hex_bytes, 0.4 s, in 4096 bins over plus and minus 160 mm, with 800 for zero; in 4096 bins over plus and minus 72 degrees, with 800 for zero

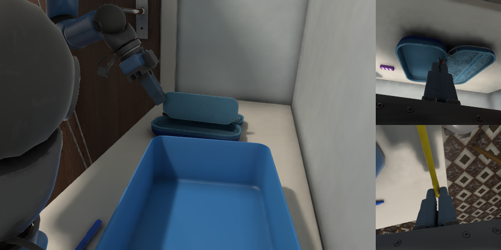R -142 249 121, -25 96 -8, -18 -13 -98, 8. L -60 241 806, 56 82 -11, 22 -1 98, 1. Base. Camera 317, 2 36 93, 100 -4 0

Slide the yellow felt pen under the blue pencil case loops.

9544E64AD73894559FFFF800800800800800800FF3800800800
